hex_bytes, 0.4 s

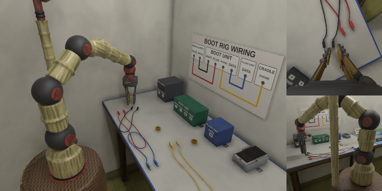R -92 655 1207, 0 100 0, -99 0 17, 23. Base. Camera 1529, -1 45 89, 100 2 0

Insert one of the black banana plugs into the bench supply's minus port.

85C7EE93F800800800D4F800800800
